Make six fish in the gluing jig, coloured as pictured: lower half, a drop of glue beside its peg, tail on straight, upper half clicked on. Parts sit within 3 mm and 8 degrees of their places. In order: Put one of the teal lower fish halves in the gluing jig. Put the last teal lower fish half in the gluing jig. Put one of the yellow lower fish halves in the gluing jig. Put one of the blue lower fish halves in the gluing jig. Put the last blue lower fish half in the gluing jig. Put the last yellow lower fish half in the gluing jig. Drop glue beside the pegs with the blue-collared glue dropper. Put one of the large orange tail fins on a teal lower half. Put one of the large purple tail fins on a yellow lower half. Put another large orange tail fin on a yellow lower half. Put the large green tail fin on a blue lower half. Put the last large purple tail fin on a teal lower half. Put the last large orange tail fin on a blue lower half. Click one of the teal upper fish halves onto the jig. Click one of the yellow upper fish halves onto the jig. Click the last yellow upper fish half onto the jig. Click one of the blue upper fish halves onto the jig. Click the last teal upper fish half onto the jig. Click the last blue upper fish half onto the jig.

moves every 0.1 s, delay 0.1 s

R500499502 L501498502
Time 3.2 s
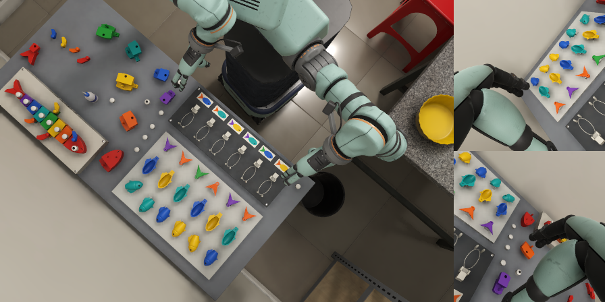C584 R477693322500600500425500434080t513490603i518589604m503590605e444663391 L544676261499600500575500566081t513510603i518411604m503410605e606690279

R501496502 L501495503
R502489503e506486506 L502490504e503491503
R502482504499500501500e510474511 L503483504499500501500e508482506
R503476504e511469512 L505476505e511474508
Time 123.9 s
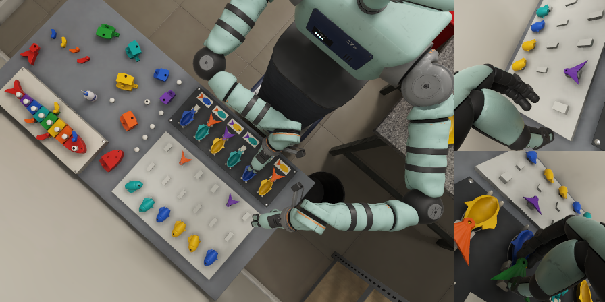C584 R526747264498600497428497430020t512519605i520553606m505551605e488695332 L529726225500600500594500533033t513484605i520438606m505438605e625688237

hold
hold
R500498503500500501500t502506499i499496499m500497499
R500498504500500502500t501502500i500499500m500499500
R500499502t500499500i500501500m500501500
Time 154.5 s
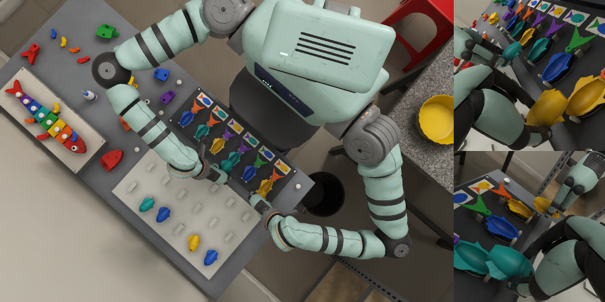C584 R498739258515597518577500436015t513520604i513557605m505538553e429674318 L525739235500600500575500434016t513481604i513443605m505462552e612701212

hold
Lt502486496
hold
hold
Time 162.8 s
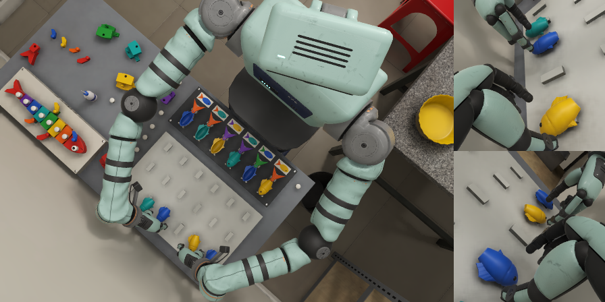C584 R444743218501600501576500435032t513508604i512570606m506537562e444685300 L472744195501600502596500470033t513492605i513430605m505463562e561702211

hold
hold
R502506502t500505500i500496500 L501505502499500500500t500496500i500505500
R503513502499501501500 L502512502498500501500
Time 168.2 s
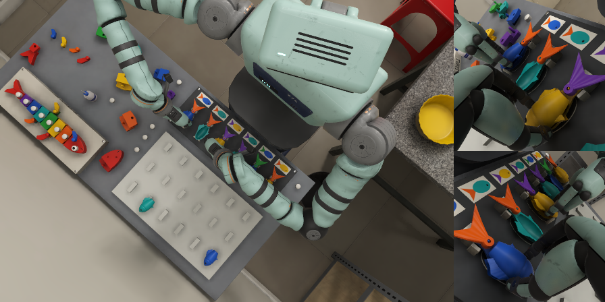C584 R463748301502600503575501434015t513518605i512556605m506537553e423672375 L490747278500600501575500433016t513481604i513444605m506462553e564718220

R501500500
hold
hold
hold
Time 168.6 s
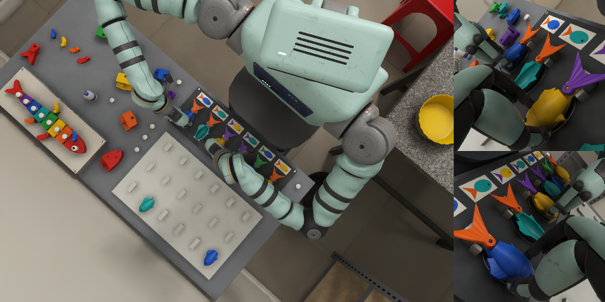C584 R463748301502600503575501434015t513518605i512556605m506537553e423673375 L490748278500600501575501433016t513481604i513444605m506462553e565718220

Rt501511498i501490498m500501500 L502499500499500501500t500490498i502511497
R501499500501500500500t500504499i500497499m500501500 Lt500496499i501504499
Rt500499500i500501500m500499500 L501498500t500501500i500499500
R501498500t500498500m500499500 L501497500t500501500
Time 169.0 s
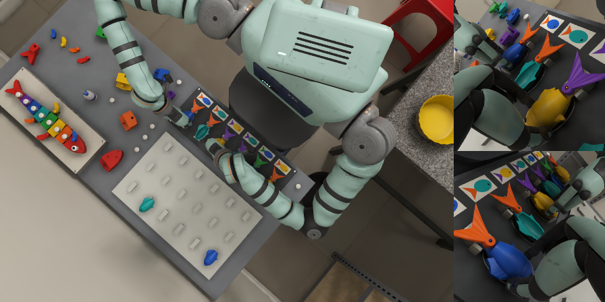C584 R463748301502600504575501434017t513518605i512557606m506538553e423673375 L490748278500600501575501433017t513482604i513443605m506462553e565718220

R501495500t500498500i500501500 L501495500t500502500i500499500
R502492500t500498500i500502500 L501493500t500502500i500498500
R502490500t500495500i500507500m500500502 L501490500t500505500i500494500m500500501
R501489500t500497500m500500505 L502489500t500503500m500501505
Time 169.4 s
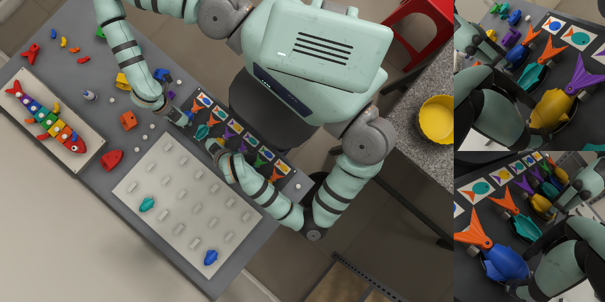C584 R463746301502600504575501434020t512515605i512559606m506537553e423672375 L490746278500600500574501433020t513484604i513441605m506462553e564717220

R501492500t500499500m500499506 L502492500t500501500m500502506
Rm500500505 Lm500501506
Rm499500504 Lm500500505
Rm499500503
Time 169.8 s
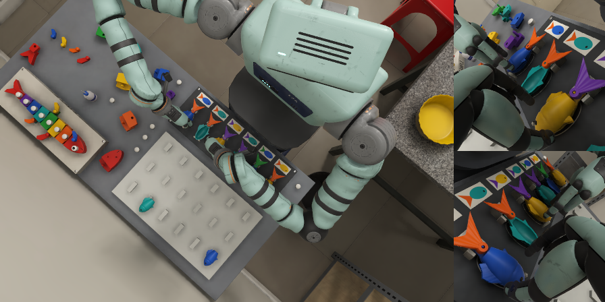C584 R463744301502600504575501434024t512513605i512565606m506536559e423670376 L490743278500600501575501433024t513486604i513436606m506464560e563716219

Rt500504500i500496500 L501499501t500497500i500503500
R502499502t500509500i500490500 L502499502t500491500i500509500e500504502
R503499504t500510500 L504498503t500488500i500511500e500504502
R503498504t501509498i502490498 L505498504t500492499i501508498e500502501
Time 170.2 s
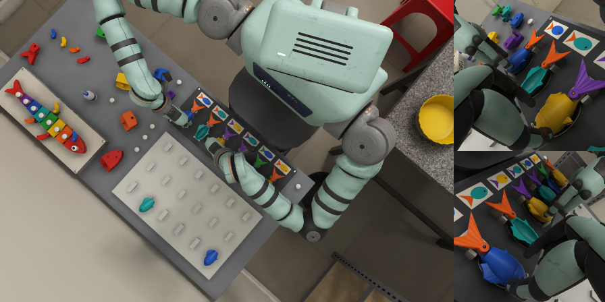C584 R464744301502600504575501434016t512519605i512559606m505536562e423670376 L490744279500600501575501433016t513481604i513441606m506464562e563716219

R503498504t500501500i500496500m500501501 L504499504t500501500i500502500e500501501
R503499503t500503500i500497500 Lt500498500i500502500e500501501
R502500501 L502500501
R502501500t500502500i500496499 L502501501
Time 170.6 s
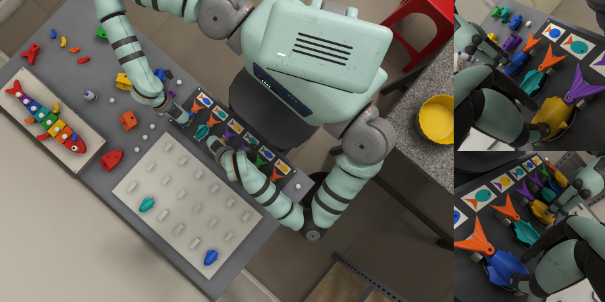C584 R464744303502600504575501434008t513524604i513553605m505537562e424670377 L491744280500600500575501433009t513476604i513447605m506463562e564717219

R502503500t501512496i502486495m500500498 L502502501t500491498i501511497m500500499
R501504501t500501500i500501500m501500500 L501504500t500499500i499500500m499500500
R501506501500500500500t500502500i500499500 L501506500t500496499i500503499
R501508501t501505499i501495499m500500498 L501508500t501495499i501504499m500500498
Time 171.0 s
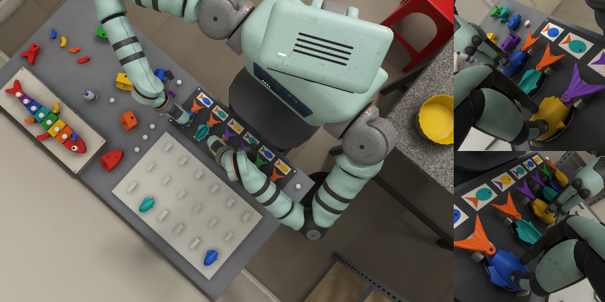C584 R465745303502600504575501434004t513527604i513551605m505537562e424670377 L491745280499600501575501433005t513473604i513449605m505463562e564718220

R500510501 L501510500t501495499
R500511501m500500497 L500511500m500500497
R499512502m500500497 L500512500m500500497
R499512502
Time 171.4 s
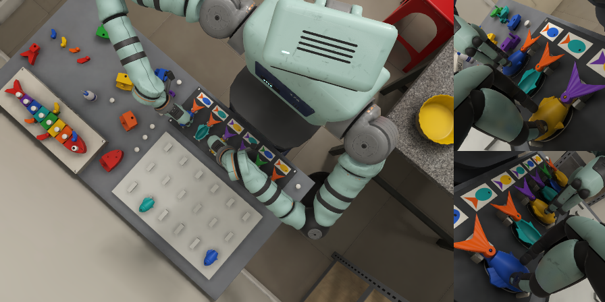C584 R465745302501600503575501434006t513525604i513550605m505537559e423671376 L492745280499600501575501433005t512473604i513449605m505463559e564718220

Rm500500497
Lm500500498
hold
R499511502t501507499m500500498 L500511499
R499507502t500502500i500502500m500500501 L500507499t501501500i500500499m500500501
R499502502t500492500i499512501m500500504 L500502499t501510501i500490501m500500504
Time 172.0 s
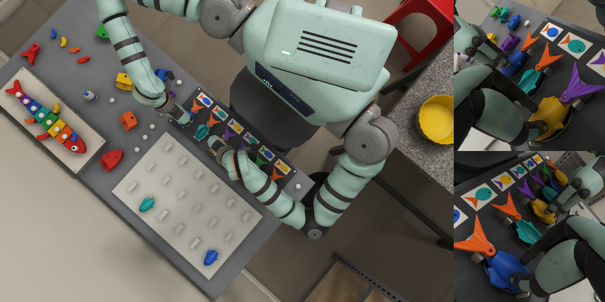C584 R465745302501600503575501434006t513525604i513550605m506537556e423671376 L492745280499600501575501433005t512473604i513448605m505463556e564718220

R499498501t500484501i499519501m500500504 L500497500t501517501i500483501
R501492500t500483500i500518500 L501491499t501517501i500483501m500499503
R502485498m500500502 L502485496t500511500m500500503
R500483494500500501500t500496500i500504500m500500503 L502484489t500505500
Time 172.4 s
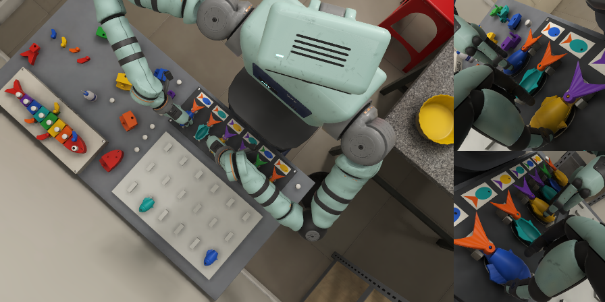C584 R464744302502600504575501434026t512513605i512566606m506537559e424670377 L491744280500600501575500433026t513487605i513434606m505463560e564717219

R494487482501501502500t500499500 L500490474t500501500i500499500
R488494469502502503500i500499500 L497496459e517491489
R485498460503502504500i500499500 L497499451500499500500e520492490
R484499457503502505500 L497499448e518491490
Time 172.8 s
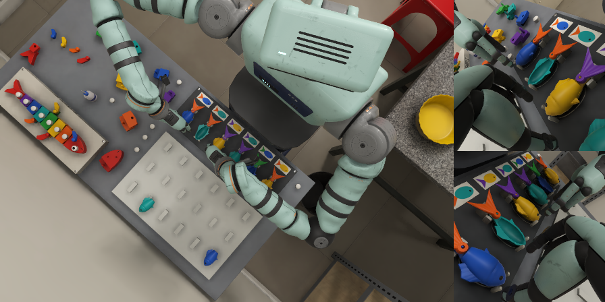C584 R461740295499600506574504433033t512508605i513570605m506537562e422670371 L491739269500600501575501433033t513491605i513430606m505463562e568712214

R484498457503502505500e495505457 L497499448500499500500e515490491
R483498457502503505500e498503457 L498499449e512491493
R483499456502503505500 L498498449e508492495
R483499457502502505500 L497499448500499499500
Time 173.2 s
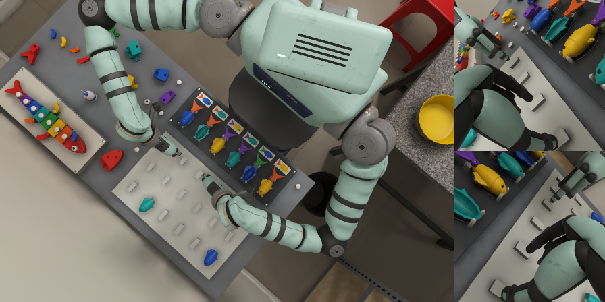C584 R453739275493599511571512431032t512508604i513570605m506537562e420672353 L489739245500600501575501434032t513491605i513430606m505463562e575708210

R483499457502502505500 L497499448
R483499456502502505500 L497499449
R483499456502502505500 L497498449499499500500
R483499457502502505500 L497498449
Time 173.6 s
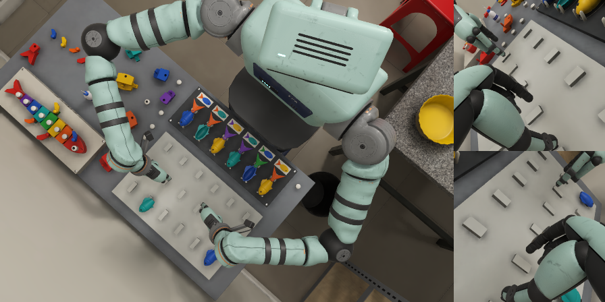C584 R445739256487598515568520429032t512508604i513570605m506537562e423674334 L488739222501600502576501435032t513491605i513430606m505463562e576704208

R482499457502503505500 L497498449
R482499457502503505500 L497499450499499500500
R483500459502502505500 L496499451
R485502464502502505500 L496500454499499500500
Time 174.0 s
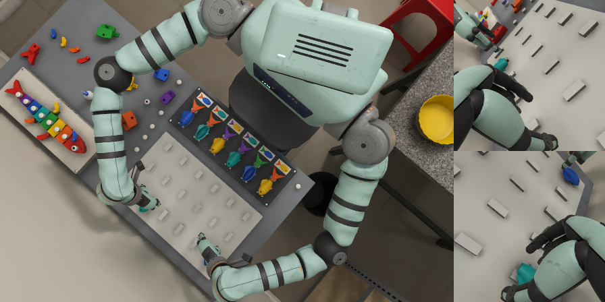C584 R437739236482596520564527428032t512508604i513570605m506537562e431677314 L486739199501600502577501436032t513491605i513430606m505463562e570699207

R490507476 L498505468
R495512488500501502500 L499510483
R498508496500500502500 L500507494
R500502501 L500502500
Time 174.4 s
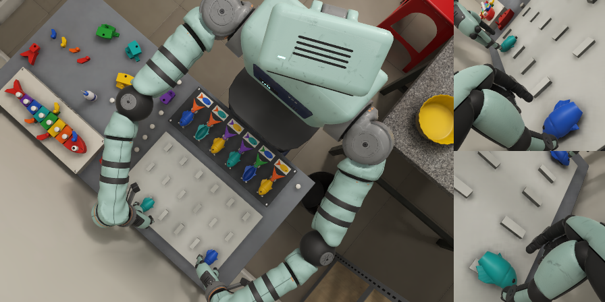C584 R433743224479595523561532427032t512508604i513570605m506537562e443680299 L485742183500600502577501436032t513491605i513430606m505463562e560696209

hold
hold
hold
hold
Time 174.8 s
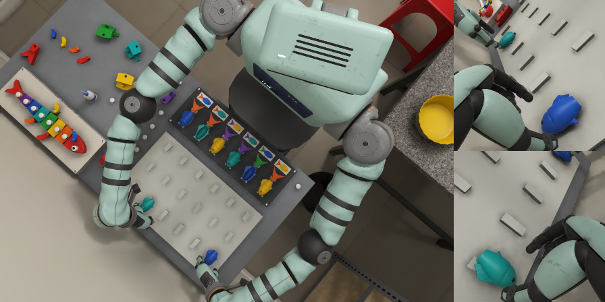C584 R432743224477595523561532428032t512508604i513570605m506537562e444681299 L485743183501600501577500436032t513491605i513430606m505463562e559696209

R501499503 L501498503
R501499504
hold
hold
hold
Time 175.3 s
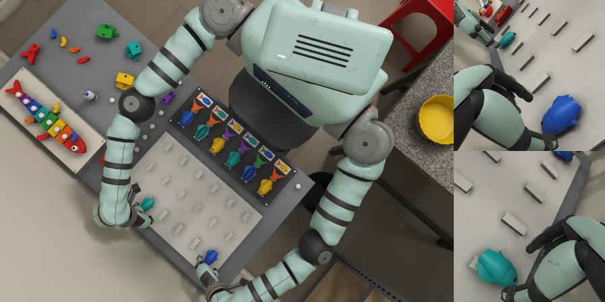C584 R432744224477595523561532428032t512508604i513570605m506537562e444681299 L485743183501600501577500436032t513491605i513430606m505463562e560696209

R500506504499501502500t500505500i500495500 L501506504500501500500t500495500i500503500
R499513507498501504500 L502514505499502501500
R498512507498501503500t500505500i500495500 L502514504i500503500
R498509505t500504500i500495500 L501510502t500496500i500505500
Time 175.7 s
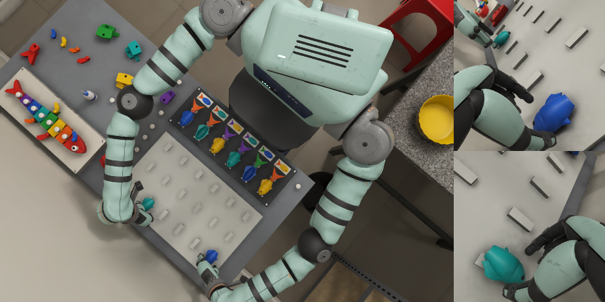C584 R432748226474594522559533426026t512512605i513566605m506537562e442682301 L486748184500600500576500435027t513487605i513432606m505463562e560698210

R498506504500500501500t500504500i500495500 L501506502t500496500
R500502502t500504500i500495500 L501503502t500496500i500506500
R500501502t500504500i500495500 Lt500496500i500507500
Rt500504500i500494500 Lt500495500i500507500
